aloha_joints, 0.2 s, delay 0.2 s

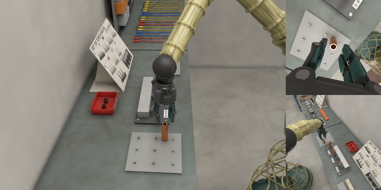R joints 137 14 39 102 -44 -57 134, 720 -21 138, 0 0 -100, -99 -12 0, 42. Torso joints 533. Base. Camera 825 870 879, -2 -82 -58, -100 6 -5
[2.384, 0.252, 0.687, 1.773, -0.761, -0.993, 2.343, 0.37, 0.533, 0.000, 0.000, 0.000]

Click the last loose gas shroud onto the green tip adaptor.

[2.381, 0.250, 0.681, 1.776, -0.763, -0.982, 2.353, 0.37, 0.533, 0.000, 0.000, 0.000]
